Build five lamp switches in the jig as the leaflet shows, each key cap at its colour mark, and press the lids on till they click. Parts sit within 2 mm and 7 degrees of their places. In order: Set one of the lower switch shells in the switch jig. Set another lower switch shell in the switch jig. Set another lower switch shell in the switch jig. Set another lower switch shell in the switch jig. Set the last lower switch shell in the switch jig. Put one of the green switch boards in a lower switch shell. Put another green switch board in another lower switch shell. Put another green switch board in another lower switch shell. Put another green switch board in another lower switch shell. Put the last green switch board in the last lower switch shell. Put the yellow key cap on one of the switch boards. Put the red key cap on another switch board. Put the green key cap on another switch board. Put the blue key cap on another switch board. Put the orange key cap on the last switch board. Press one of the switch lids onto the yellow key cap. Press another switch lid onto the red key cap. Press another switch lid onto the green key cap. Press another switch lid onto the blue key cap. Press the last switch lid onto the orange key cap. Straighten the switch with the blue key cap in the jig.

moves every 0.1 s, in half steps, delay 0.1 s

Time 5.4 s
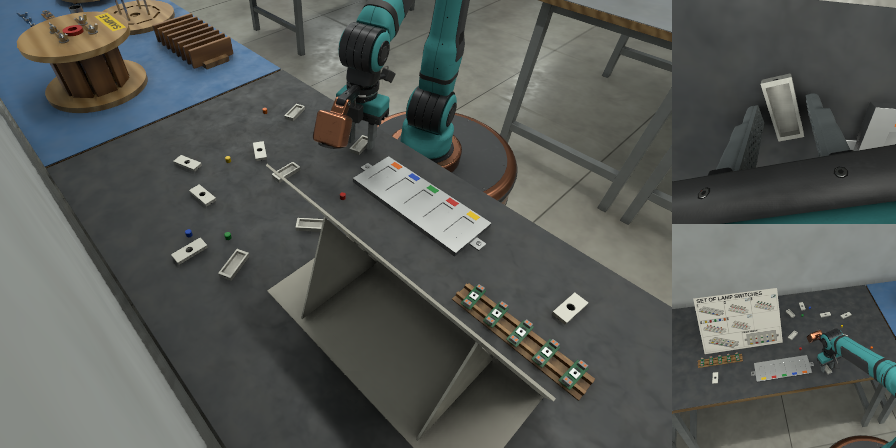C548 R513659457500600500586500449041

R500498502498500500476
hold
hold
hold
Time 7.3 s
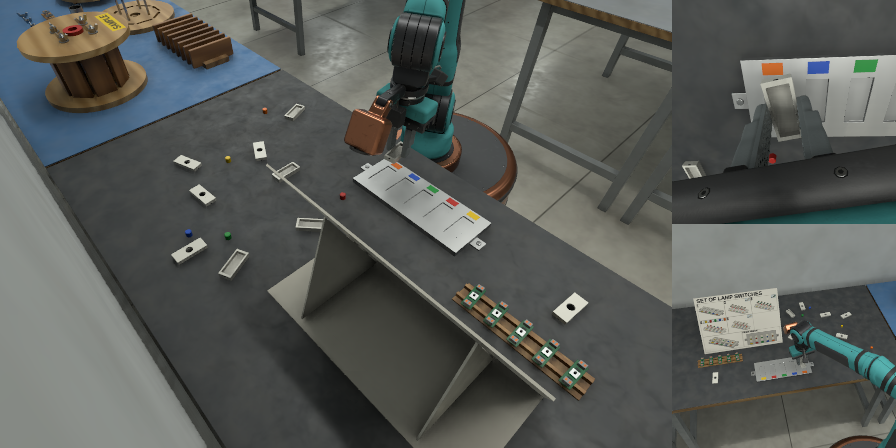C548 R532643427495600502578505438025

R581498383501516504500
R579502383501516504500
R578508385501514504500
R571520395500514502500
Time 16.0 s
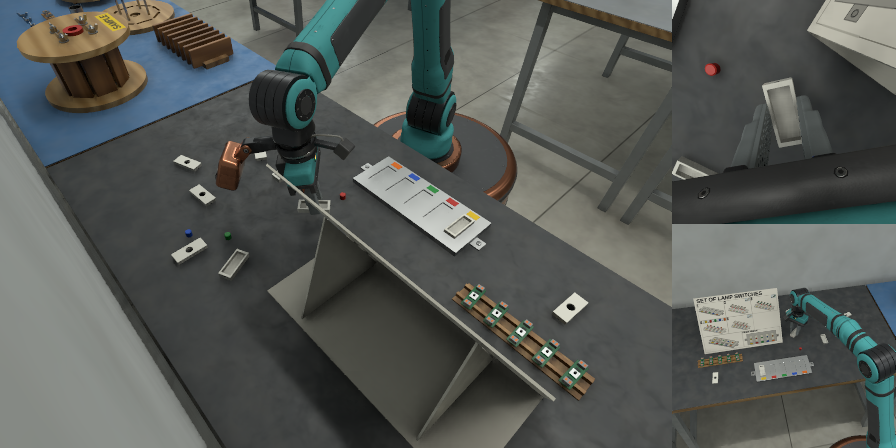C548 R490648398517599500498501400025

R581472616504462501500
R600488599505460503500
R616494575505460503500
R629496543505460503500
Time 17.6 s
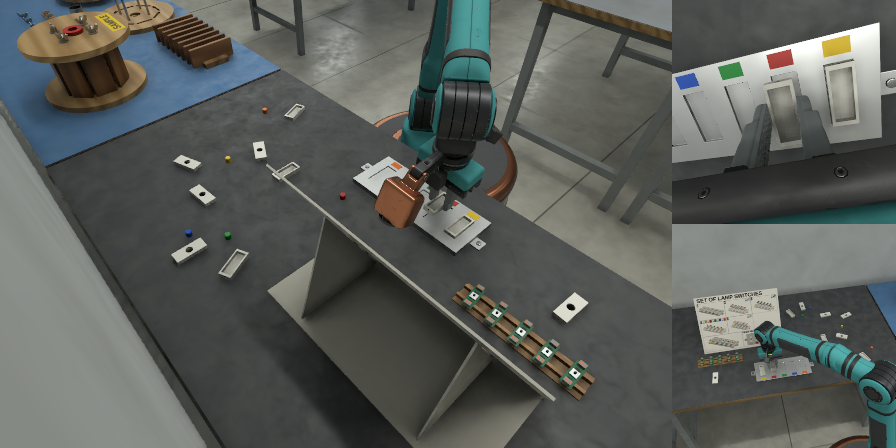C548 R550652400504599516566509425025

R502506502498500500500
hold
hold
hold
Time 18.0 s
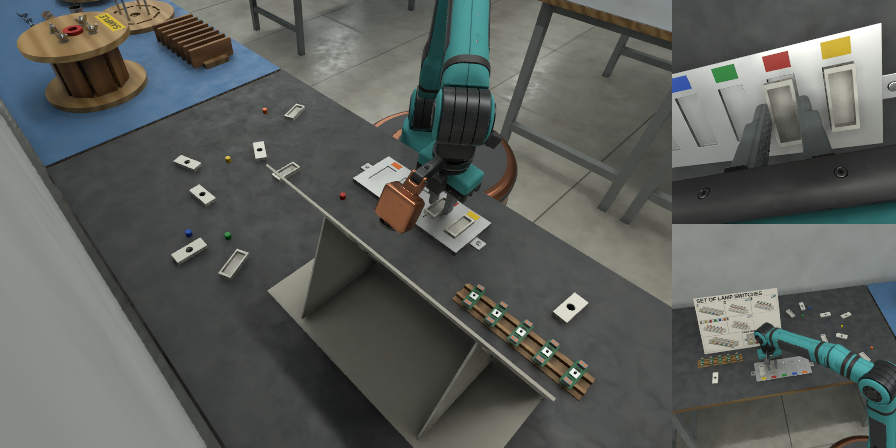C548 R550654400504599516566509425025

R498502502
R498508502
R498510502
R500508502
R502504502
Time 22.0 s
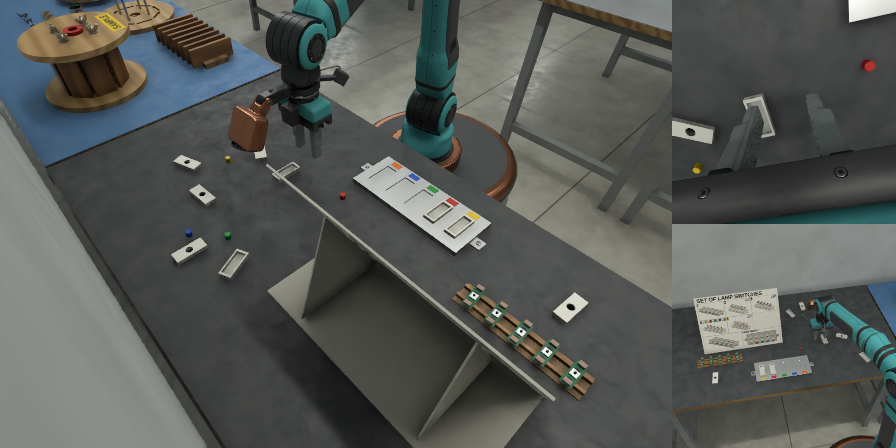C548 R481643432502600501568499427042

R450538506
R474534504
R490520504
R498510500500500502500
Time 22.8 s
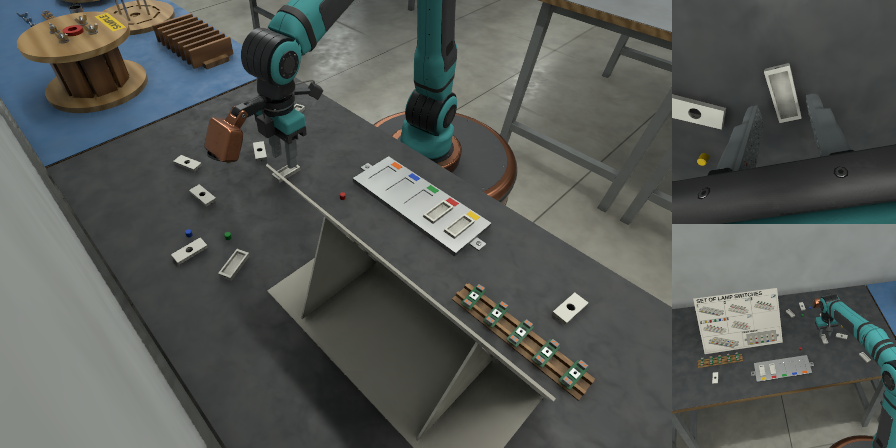C548 R470651433500600500569500428042

R500500502
R500506502
R500516502
R500526502
R500532502500498500500
R500532502
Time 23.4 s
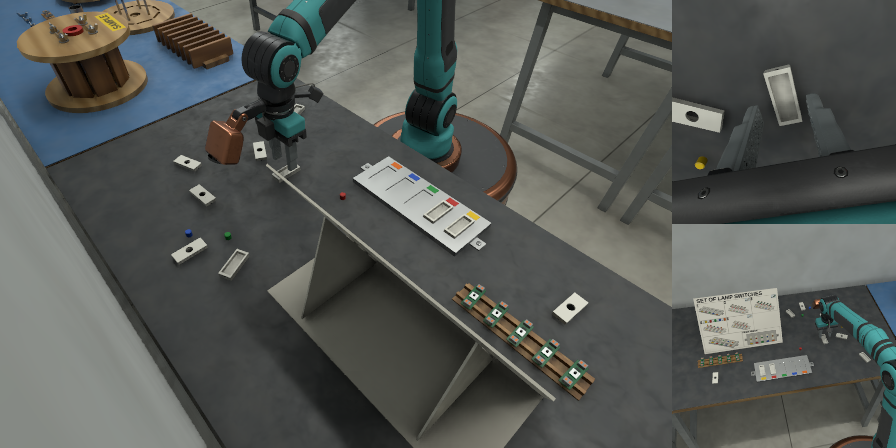C548 R470653433500600500569500428042

R501526504
R501518504
R500510502
hold
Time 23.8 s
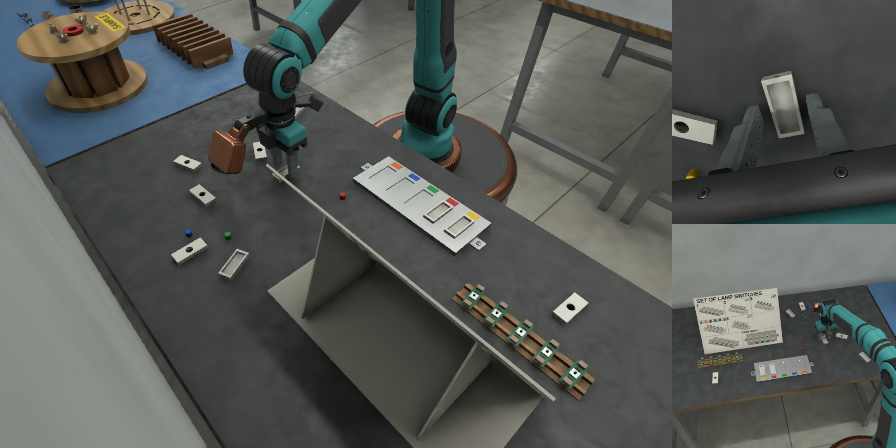C548 R470658433500600500570500428042

hold
hold
R502496502500500500475
hold
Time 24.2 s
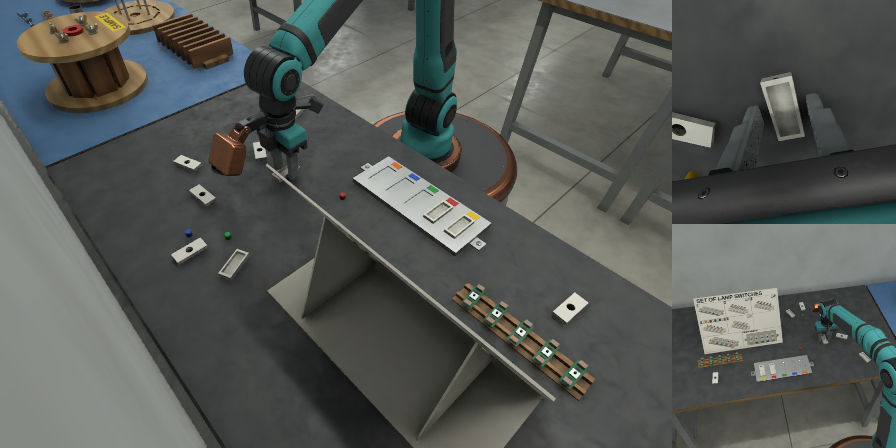C548 R470659433500600500570500428041

hold
hold
R501498504
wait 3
R500484502
R502468500
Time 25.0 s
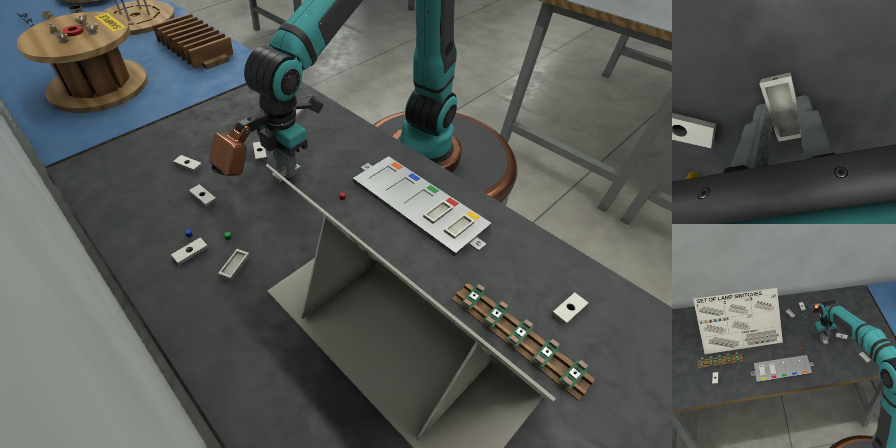C548 R470659433500600500570500428025

R511442496
R529426491
R564424481500502502500
R598436469501502504500
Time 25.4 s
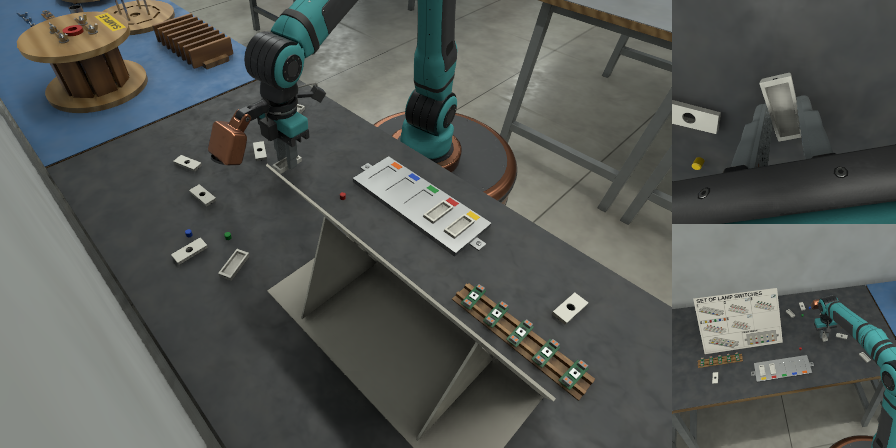C548 R473650432500600500570500428025

R625456458501502506500
R638472454501502506500
R642488453
R642494453503502504500
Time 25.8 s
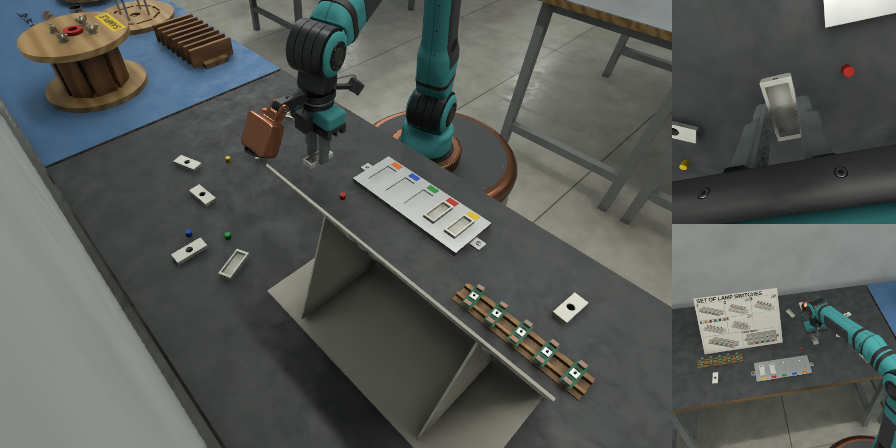C548 R492644425496600501569504427025

R642498453503502504500
R644498453503504504500
R644500453
R642504453500502502500
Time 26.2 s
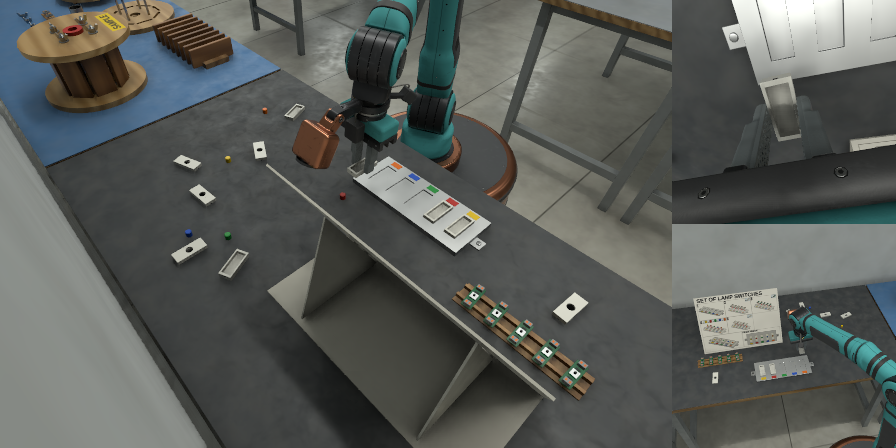C548 R515643417493600503567507426025

R631516457500502502500
R615528462501502504500
R585540473
R554546485
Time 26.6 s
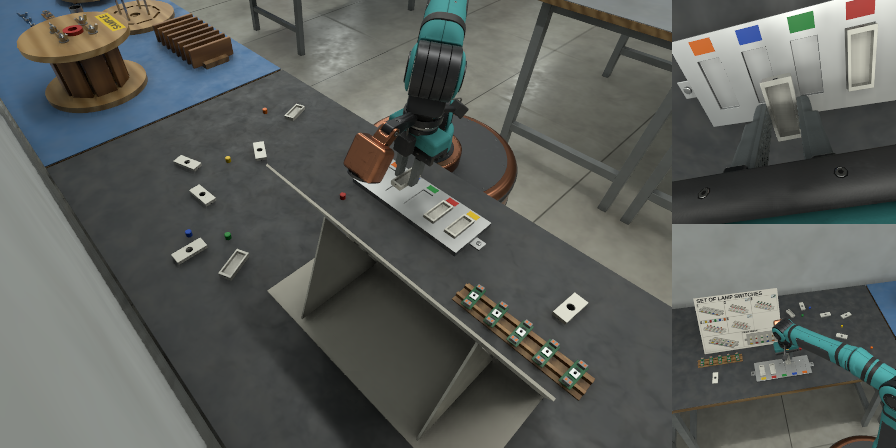C548 R535646410491600504566509426025

R527542493
R510532498
hold
hold
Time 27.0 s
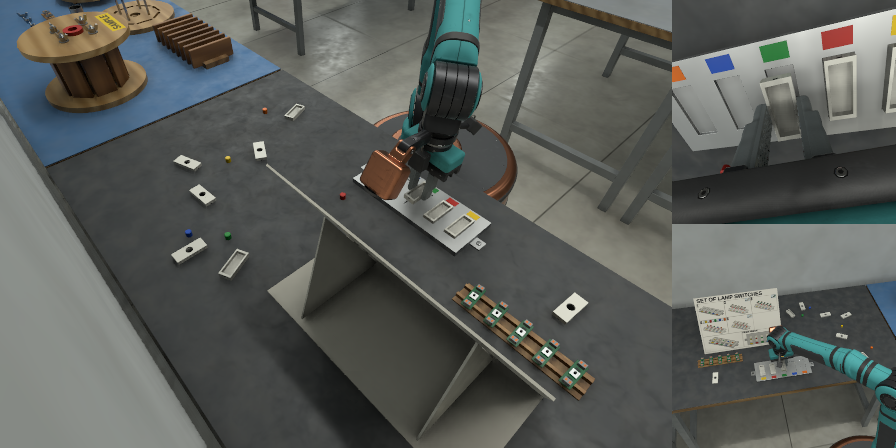C548 R540653409491600504566509426025

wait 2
R500504502
R500510502
R500512502
R500508502
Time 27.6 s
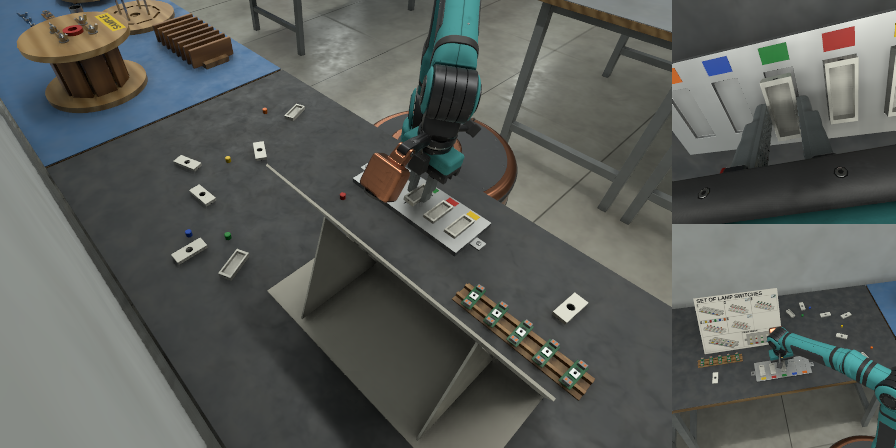C548 R540654409491600504566508426025

R505504503
R507500503
R507500503499500496500
R504500501497500492500
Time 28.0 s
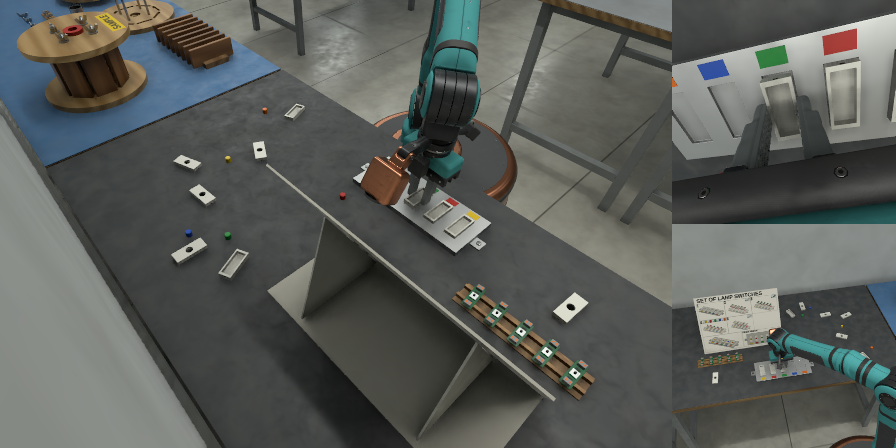C548 R541656409491600504566509426025

R500502502494500487500
R498504502493500485500
R498504502494500487500
hold
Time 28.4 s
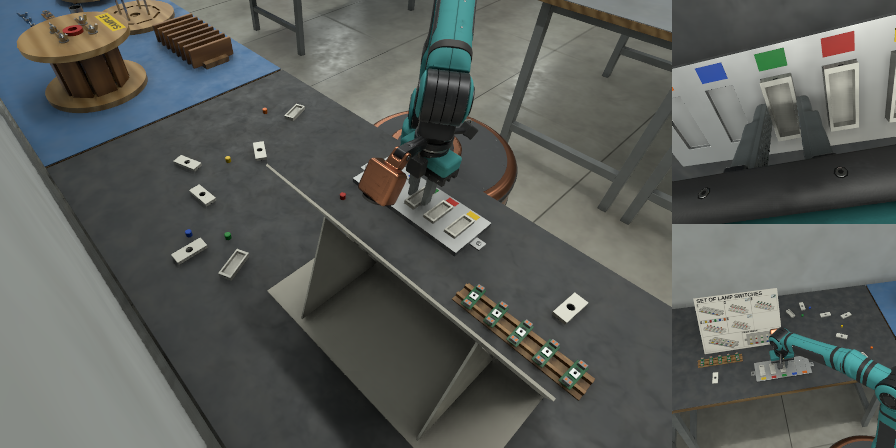C548 R541657409497600501566503425025

hold
R500498502
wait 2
R500498502500500500513
hold
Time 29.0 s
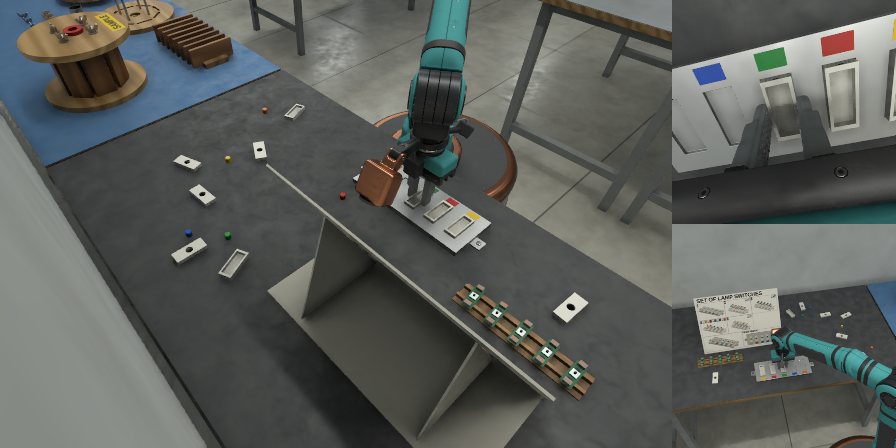C548 R541657409500600500566500425025

hold
hold
R501490504
R501478504
R495458505
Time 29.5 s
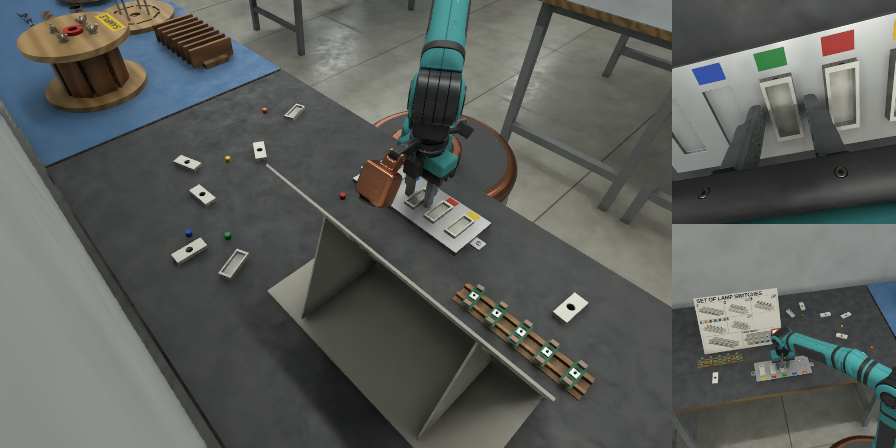C548 R541657409500600500566500425038

R485436509
R458426517500500500504
R424428529
R390446535
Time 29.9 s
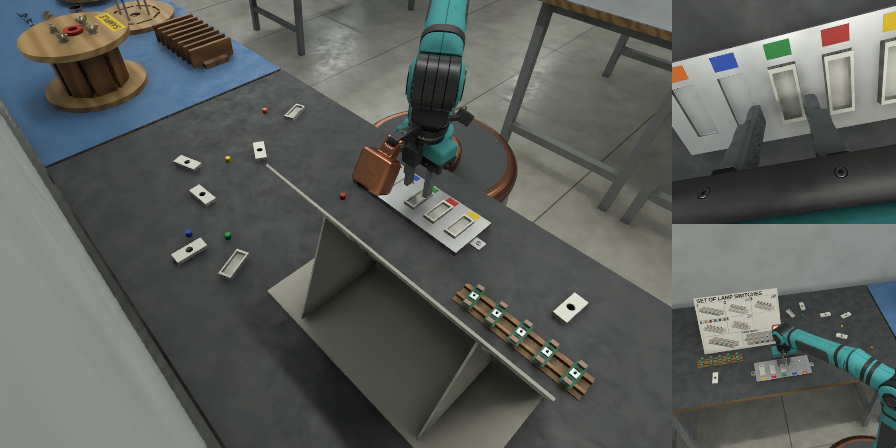C548 R537648410500600500566500425042

R370464532
R360482522
R357492508
R354496490499496504500
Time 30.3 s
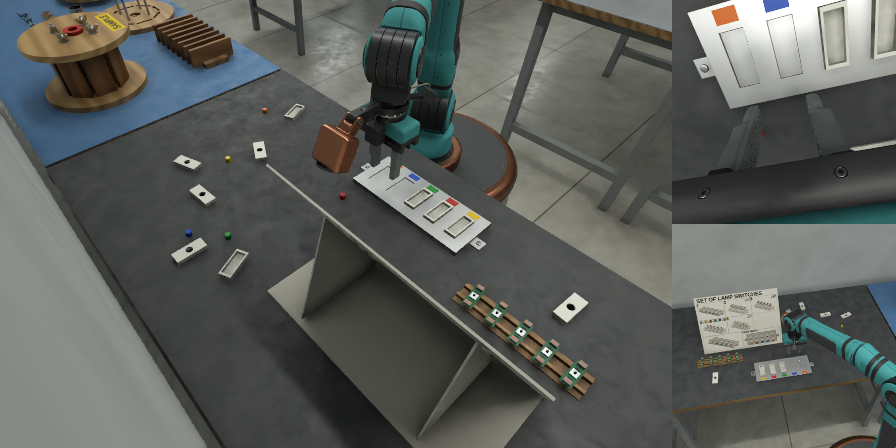C548 R520642414501600500566500425042

R356498474493488509500
R359498457490480512500
R362498442486476515500
R368498429486474515500
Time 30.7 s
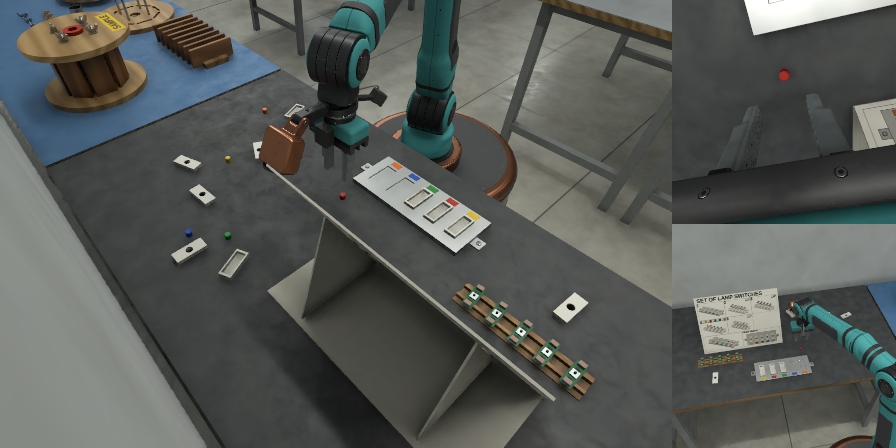C548 R497642411498600498570500429042

R374498416486474515500
R383498406484474513500
R389498397484474513500
R396498392482474513500
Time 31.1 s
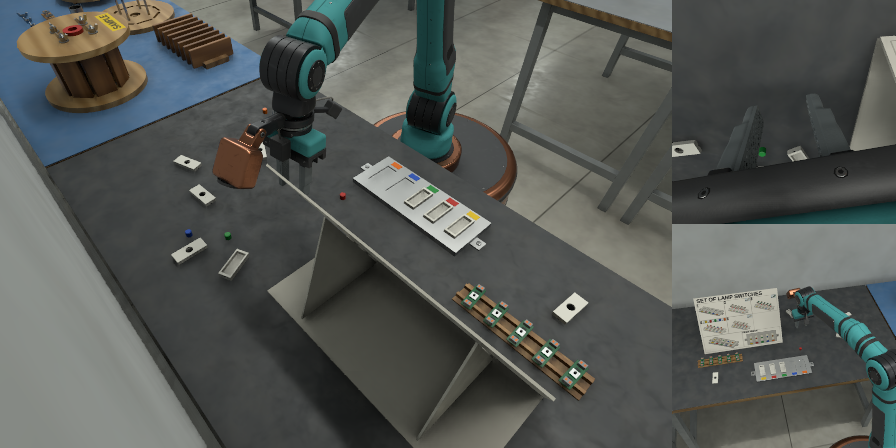C548 R476642398492599490579500439042

R403500385482474511500
R411506385484476511500
R423514391485478509500
R438526411487482508500
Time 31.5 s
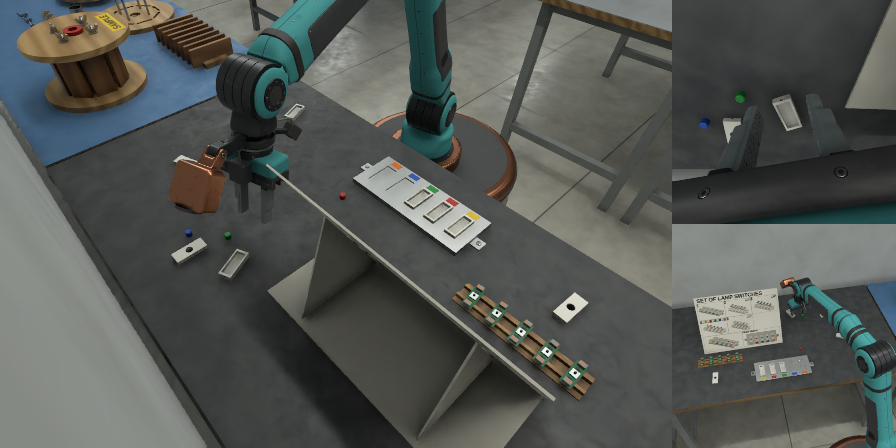C548 R460642380489597479587500451042

R458536434489486506500
R475538460
R488532480
R497520492496498501500
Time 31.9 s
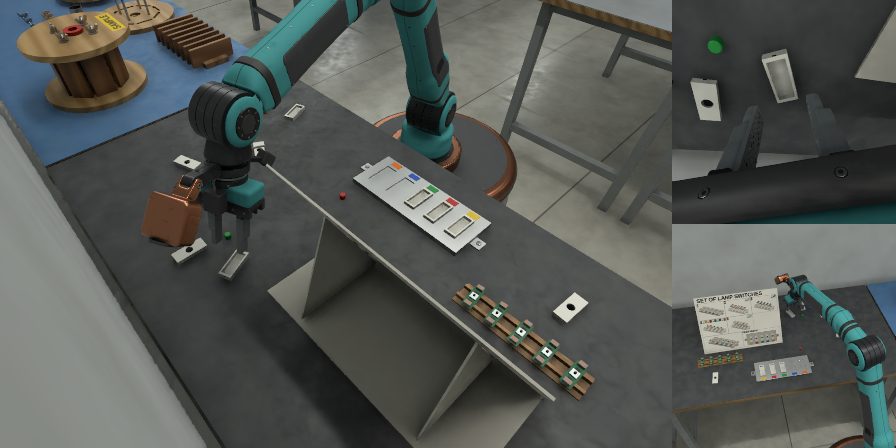C548 R452647368488595473591500459042

hold
hold
R500498502500500500500
R500498502
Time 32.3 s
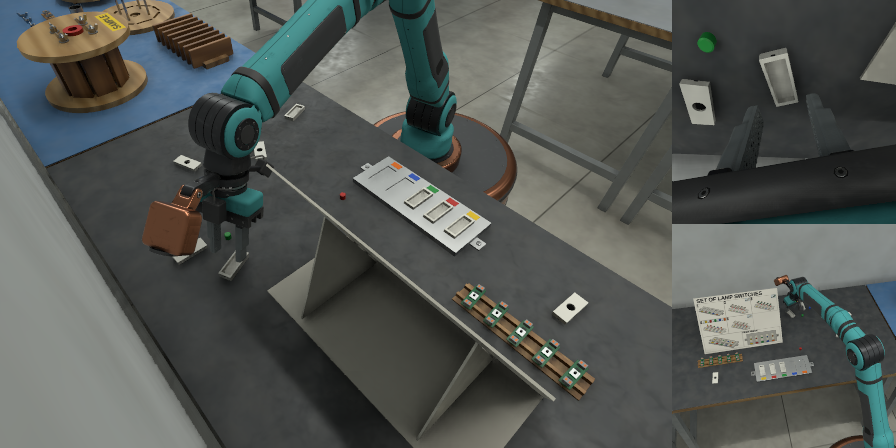C548 R451650367488595471592500460042

hold
hold
R500506502
R500514502
R500526502
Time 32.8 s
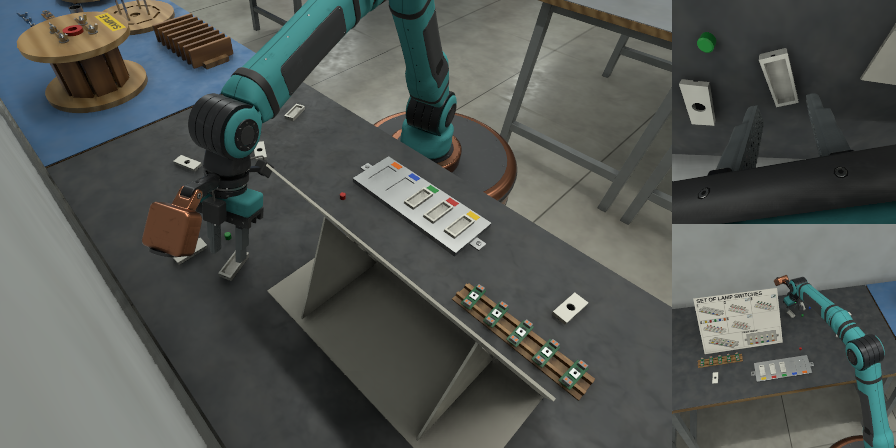C548 R451650367488595472592500460042

R500530502
R500530502
R500526502
R500518502
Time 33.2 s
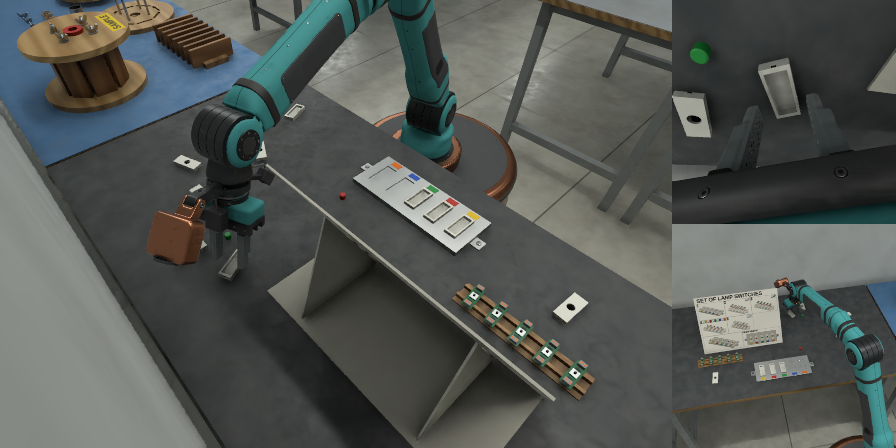C548 R451655367488595472592500460042

R502510502
hold
hold
hold
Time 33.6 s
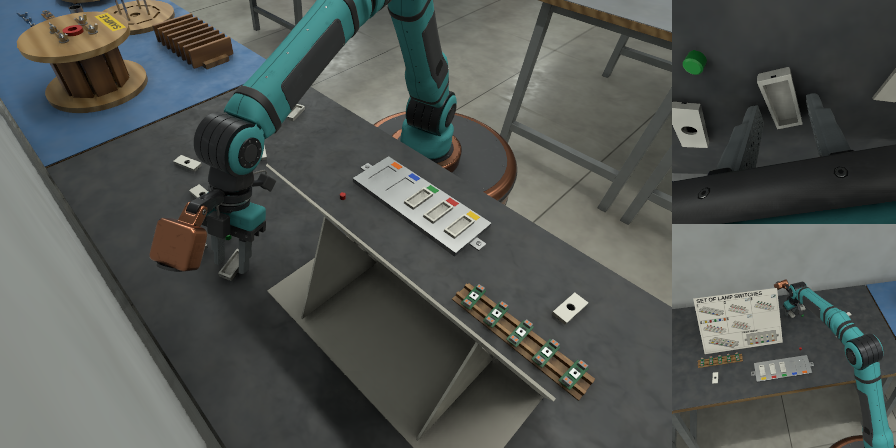C548 R451658367488595472592500460042

R501496504500500500475
hold
hold
hold
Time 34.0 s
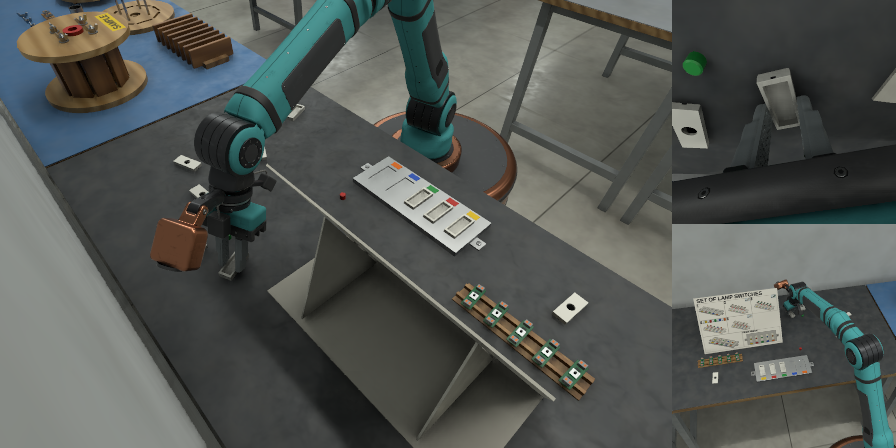C548 R451658367488595472592500460025

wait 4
R498496502
hold
hold
R500484502
R503468504
R510442510498502500500
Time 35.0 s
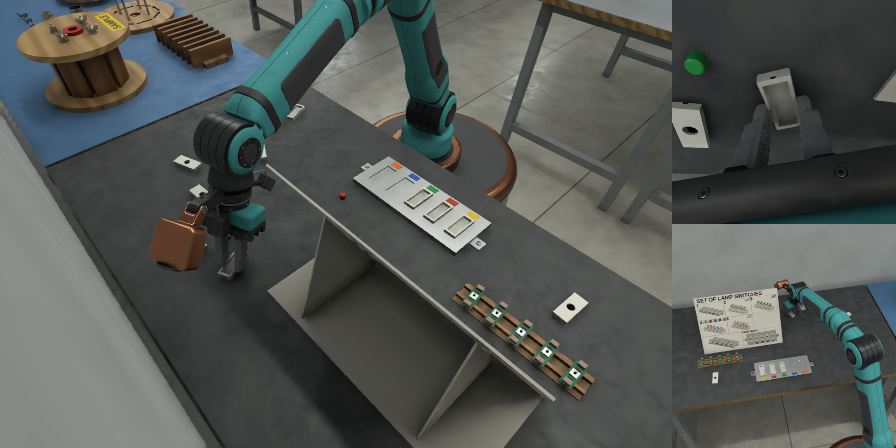C548 R451658367488595472592500460025

R520424523498504502500
R545420549498512502500
R567426574501518504500
R589446594501526506500
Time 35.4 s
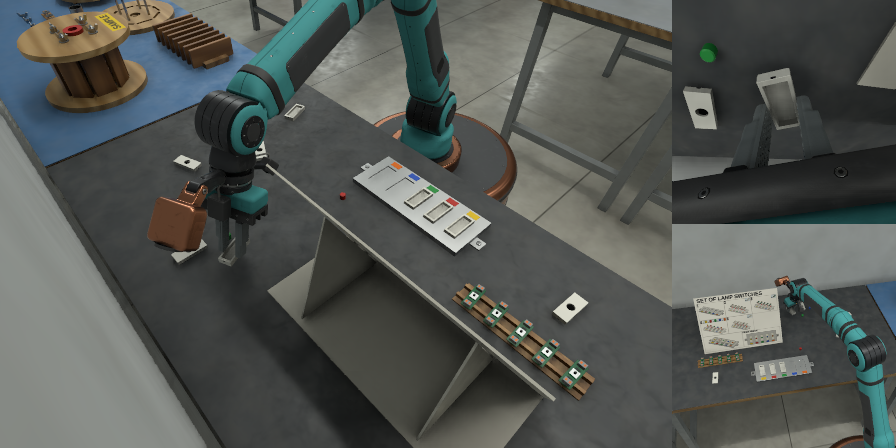C548 R453648369486595472591500458025

R601464603501528506500
R607484605503530506500
R611492603503530506500
R613496602503530506500
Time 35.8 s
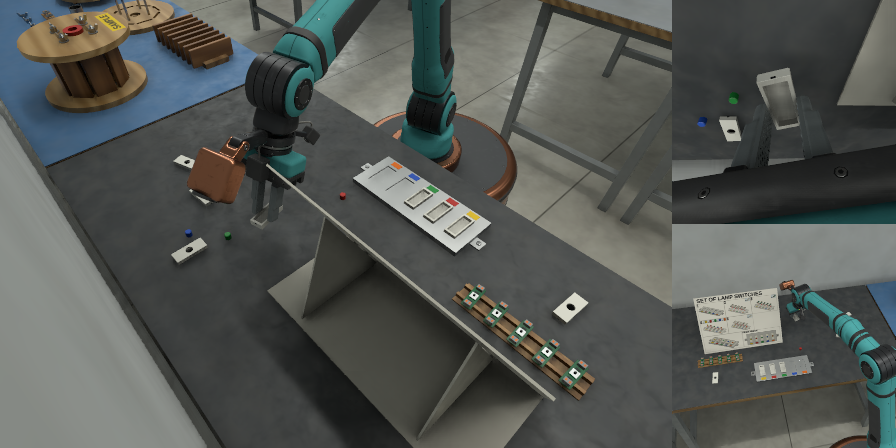C548 R469642385479594474583503445025

R616496598503528506500
R619496593503528506500
R625496588503528506500
R630498581503520504500
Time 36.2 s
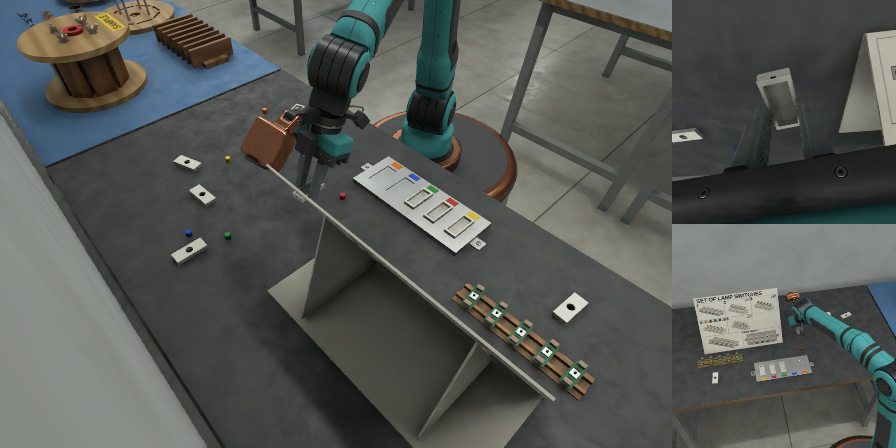C548 R489641402471594480572507430025

R634498574502512502500
R637502564
R639510551
R632522536
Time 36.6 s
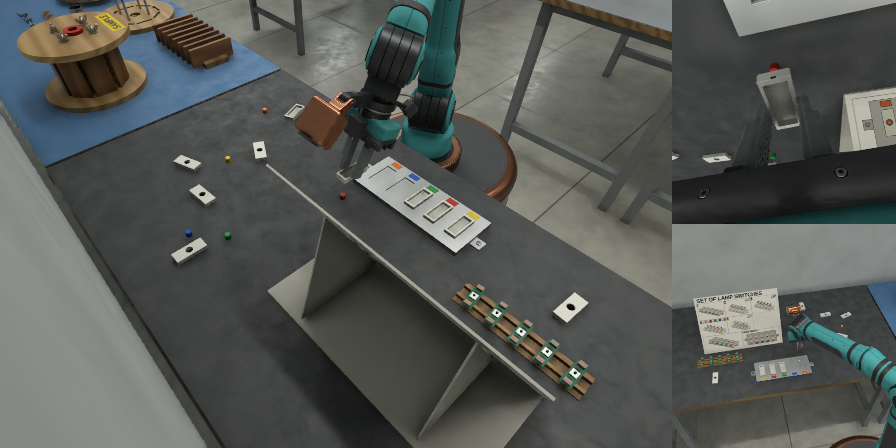C548 R508641413468593483566509425025

R617534523
R585544512
R554550505
R527544502
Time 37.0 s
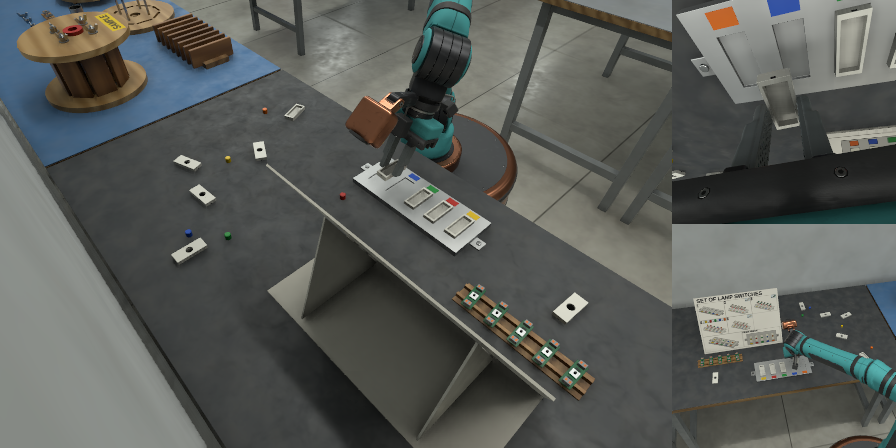C548 R527646417468593483566509425025

R513532502
R504516501
hold
hold
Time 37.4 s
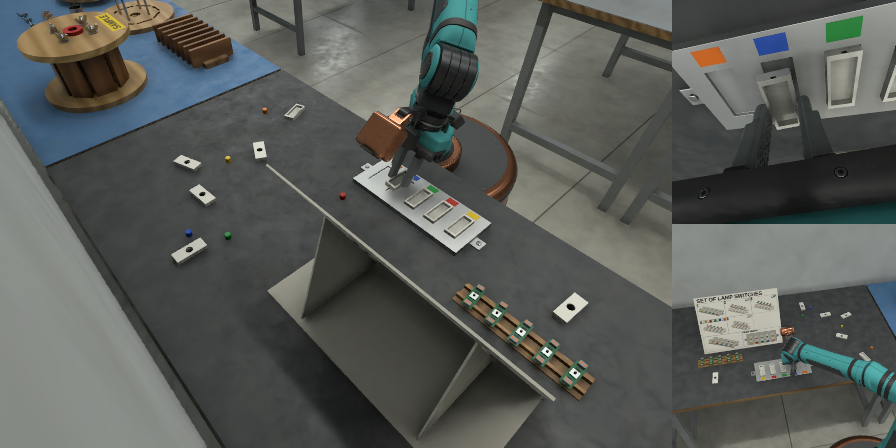C548 R531653418469594484566509426025

R500498502
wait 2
R500504502
R500510502
R500512502
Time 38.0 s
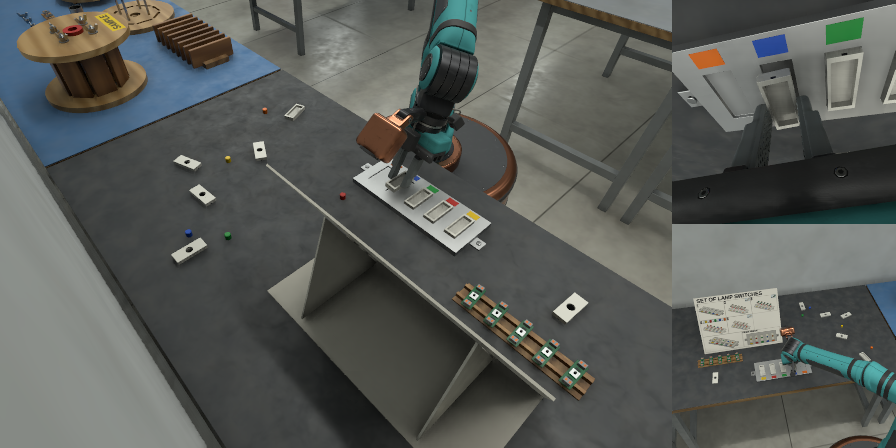C548 R531653417469594483566509426025

R500508502
R502502502
R505500503
R507500503497500496500
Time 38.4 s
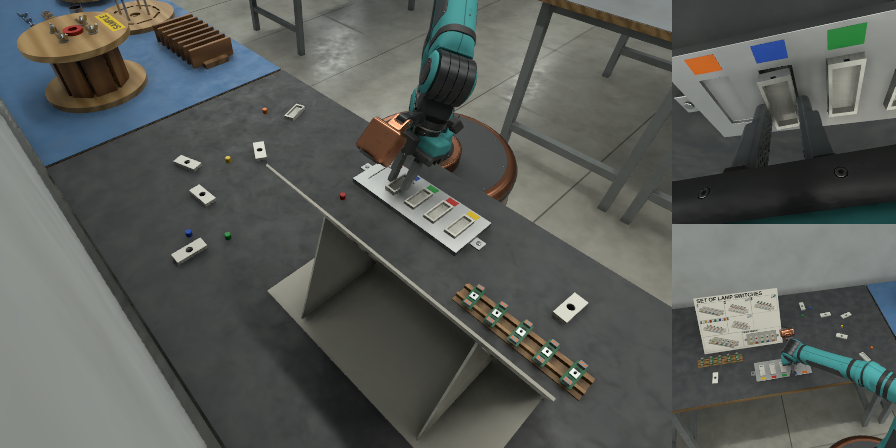C548 R531655417469594484566509426025

R505500503497500492500
R502502502494500487500
R498506502493500485500
R498504502494500489500
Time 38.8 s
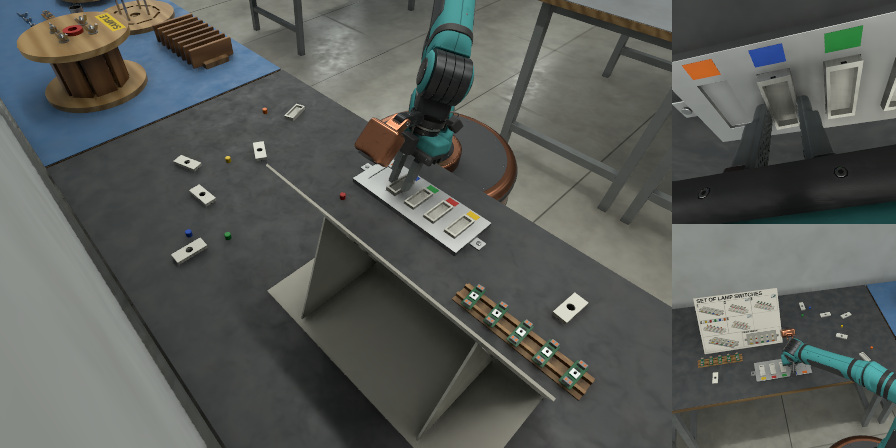C548 R531656417473595482566504425025

hold
hold
hold
R500498502500500500513
hold
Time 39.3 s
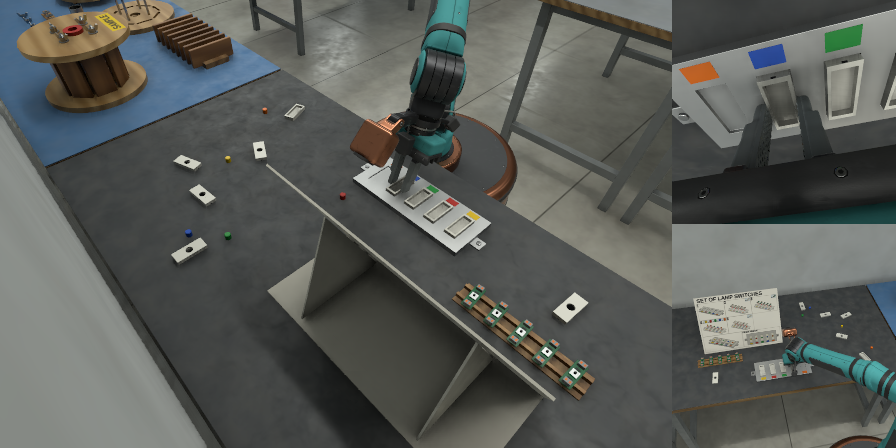C548 R531656417477595480566500425025

hold
hold
R501494504
R501484504
R499470504
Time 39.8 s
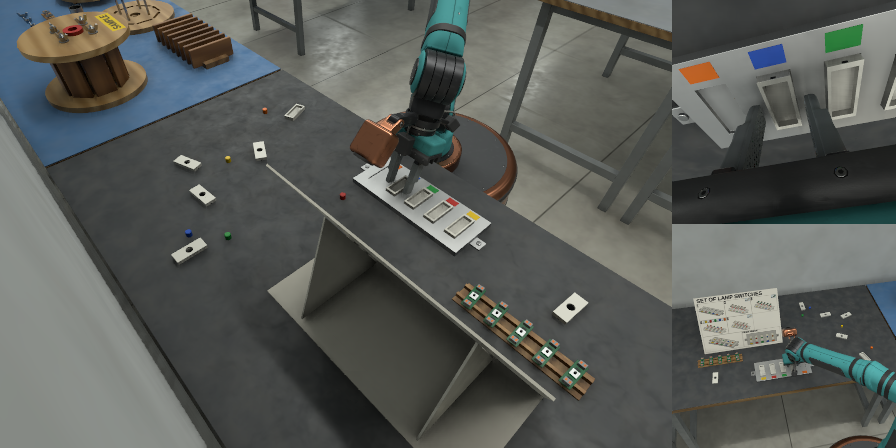C548 R531656417477595480566501425038

R492448512500500498500
R482432523502498498504
R460428551503492495500
R440436579505488493500
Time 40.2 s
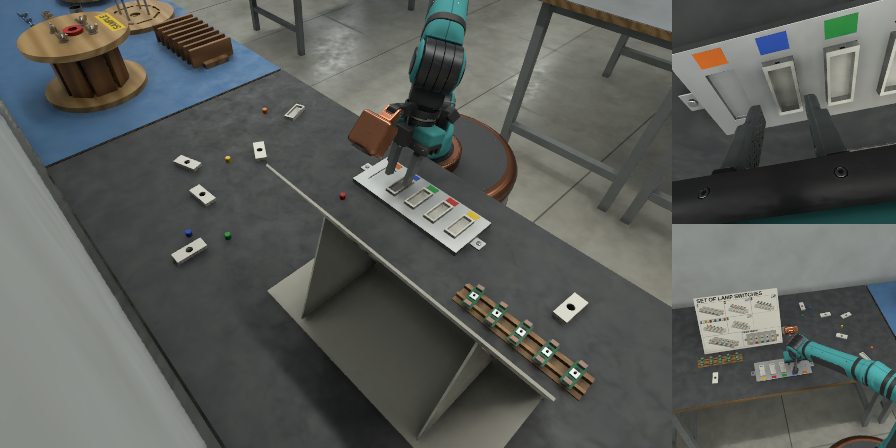C548 R530650419477595480567500425042

R422456601507486493500
R416476612509484490500
R412488614511484492500
R410496615511484492500
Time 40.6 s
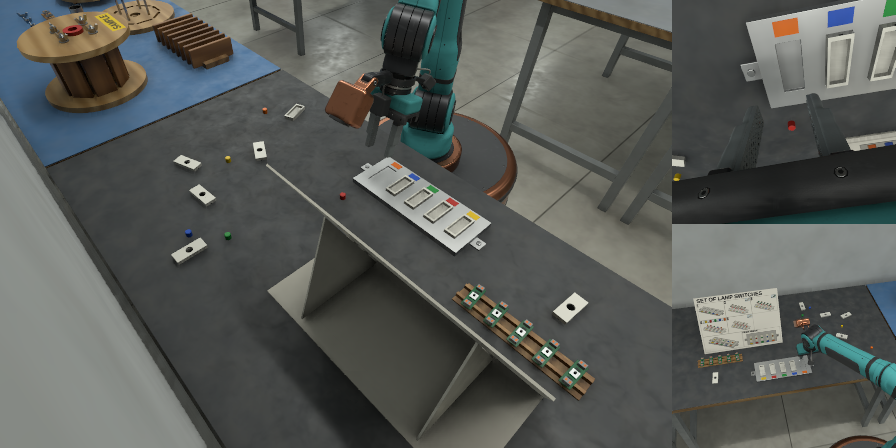C548 R519642432483597482572500430042

R410498615511484492500
R410500617511484492500
R410498617513484492500
R408498617513484494500
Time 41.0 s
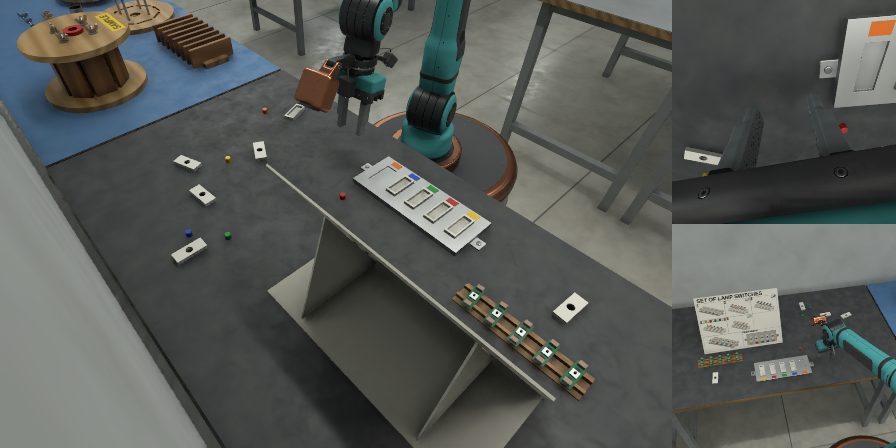C548 R505642450490598486578499437042

R408498617513484494500
R408500617513484494500
R408500617513484494500
R410504615513484494500
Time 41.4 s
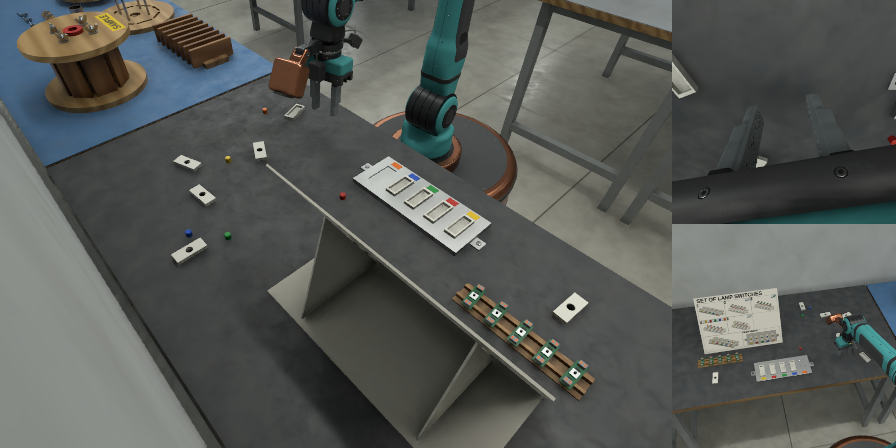C548 R490642469495599491583500445042

R417514606511484494500
R427524594511486496500
R445536572510490496500
R462540549508492499500
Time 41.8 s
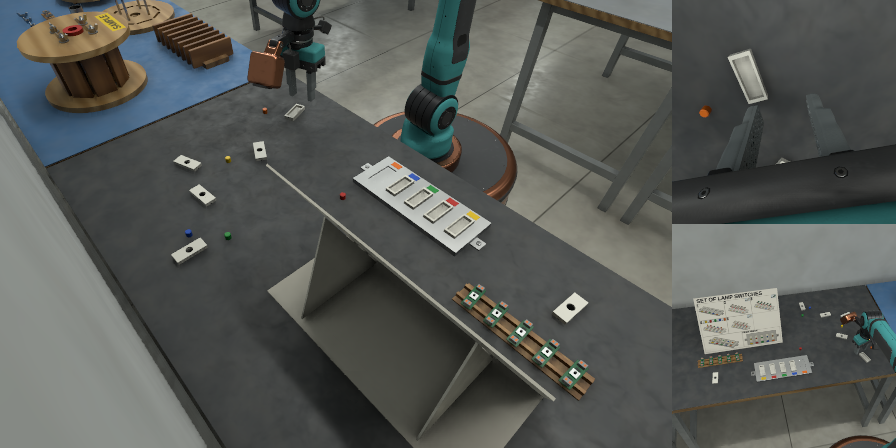C548 R476643486499600497588499452042

R480538528
R490530514
R499516504
hold
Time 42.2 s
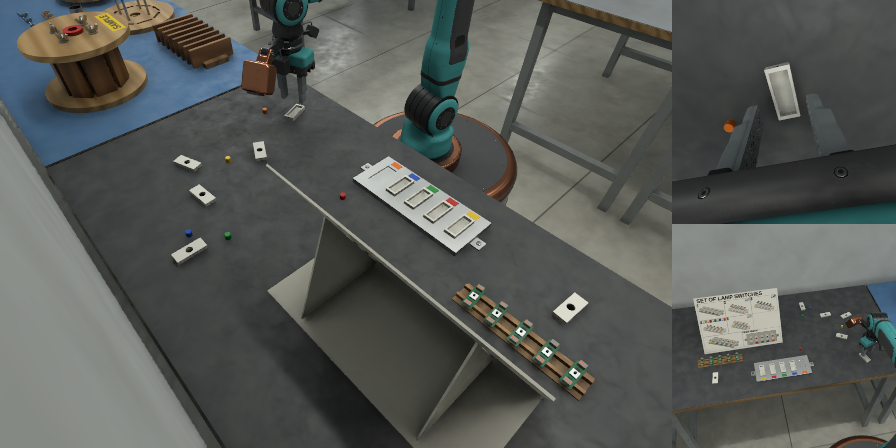C548 R471650492500600500590500456042

hold
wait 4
R502500500
hold
hold
